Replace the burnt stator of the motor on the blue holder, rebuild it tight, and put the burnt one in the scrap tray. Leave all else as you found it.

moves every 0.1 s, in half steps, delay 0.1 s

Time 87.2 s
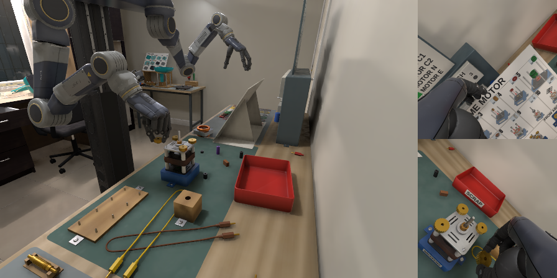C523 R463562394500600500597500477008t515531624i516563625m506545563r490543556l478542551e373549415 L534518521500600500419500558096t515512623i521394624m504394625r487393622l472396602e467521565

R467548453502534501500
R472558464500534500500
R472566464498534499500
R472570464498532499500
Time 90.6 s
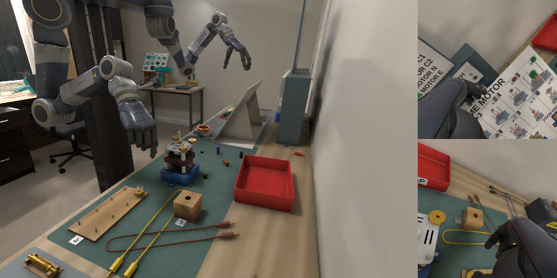C523 R462561386501600500560500420024t515520624i515574626m506544573r490540563l479539558e383550426 L534518520500600500419500558096t515512623i521394624m504394625r487393622l472396602e467521565

R570458565499526502500r500500502l500500501
R574476570500528500500r500500502e598476574
R576490571500530500500
R571506567500526500500
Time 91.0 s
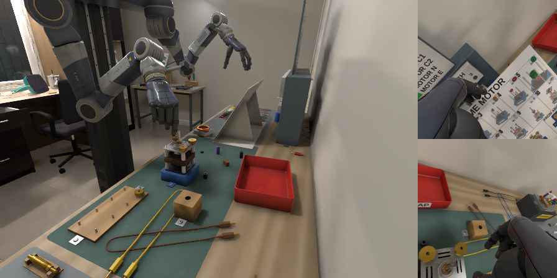C523 R475554399500600500544500410024t515519624i515574626m506543574r490540565l479539559e401548438 L534518520500600500419500558096t515512623i521394624m504394625r487393622l472396602e467521565

R560518555498522499500
R534536532500514500500
R510548509
R498552499
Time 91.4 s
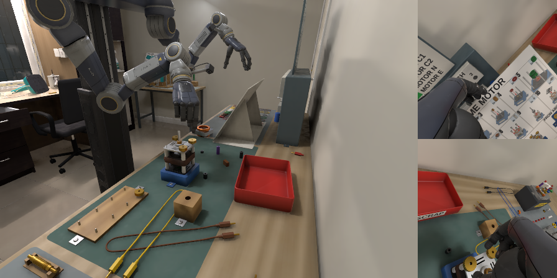C523 R488558410500600500529500404024t515519624i515574626m506543574r490540566l479539559e411543446 L534518520500600500419500558096t515512623i521394624m504394625r487393622l472396602e467521565

R494546498
R496528499
hold
hold
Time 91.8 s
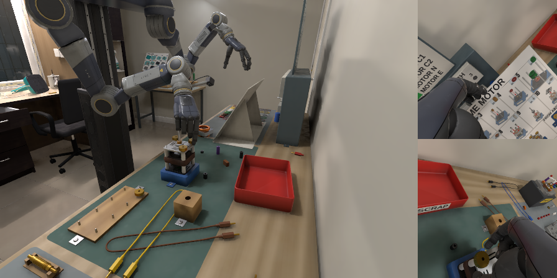C523 R488567410500600500529500404024t515519624i515574626m506543574r490540566l479539559e407545444 L533518520500600500419500558096t515512623i521394624m504394625r487393622l472396602e467521565

hold
hold
hold
hold
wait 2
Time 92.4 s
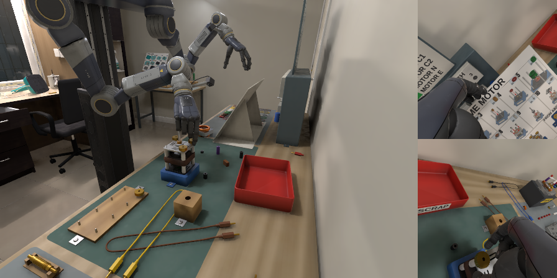C523 R488567410500600500529500404024t515519624i515574626m506543574r490540566l479539559e407545444 L534518520500600500419500558096t515512623i521394624m504394625r487393622l472396602e467521565

R496498499498516499500t500505500i500495500
R496500499498532499500
R497502501501524498500t500505500i500495500
R497504501t500504500i500494500
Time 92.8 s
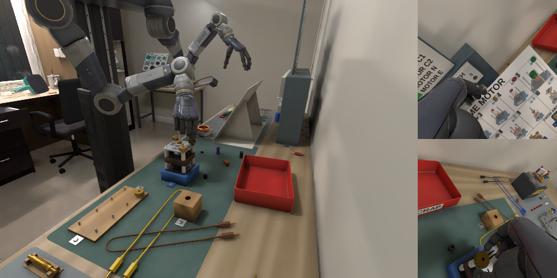C523 R488568410500600500514500401017t516524624i516569626m506543574r490540566l479539559e410543446 L534518520500600500419500558096t515512623i521394624m504394625r487393622l472396602e467521565

R498504499t500504500i500494500
Rt500504500i500494500
Rt499505500i500494500
Rt499502500i499499500
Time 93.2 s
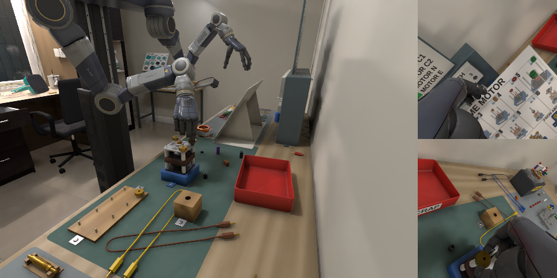C523 R488568410501600500514500401011t516528625i516564626m506543574r490540566l479539559e410543446 L533518520500600500419500558096t515512623i521394624m504394625r487393622l472396602e467521565

Rt500507498i501491497m500500499
Rt502515495i503483494m500500497r500500497l501500498
Rt502521492i504478491
R497498501500494500500t502520493m500500497r500500497l501500497
R497498501500464500500t501521493i503478492m500500497r500500497
